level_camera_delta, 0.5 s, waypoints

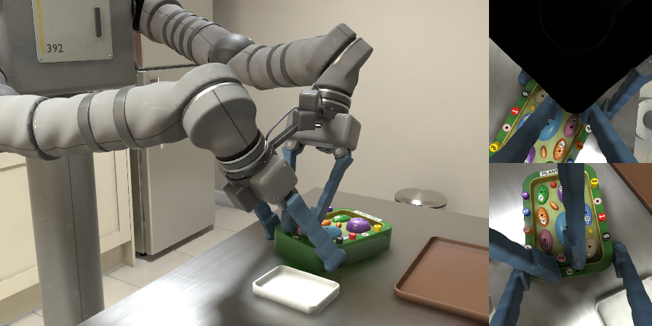R 81 290 663, 47 82 33, 58 0 -81, 111. L 80 267 671, -24 91 -35, -83 0 56, 14. Camera 315, 0 26 97, 100 0 0

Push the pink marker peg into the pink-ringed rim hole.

R500502500500500500492 L500501500500500500493
